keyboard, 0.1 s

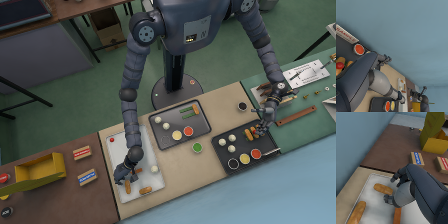R -231 976 -69, 13 87 -48, -97 1 -24, 23, tips 15 20 124, 15 74 125, 6 44 74, -10 40 66, -21 39 60. L 422 819 214, -92 -9 -39, -33 -36 87, 96, tips 15 12 123, 21 -106 124, 4 -106 125, -13 -107 122, -28 -104 102. Base. Camera 1041, -1 95 31, 100 1 0

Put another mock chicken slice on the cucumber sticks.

R> a2 f1 s2
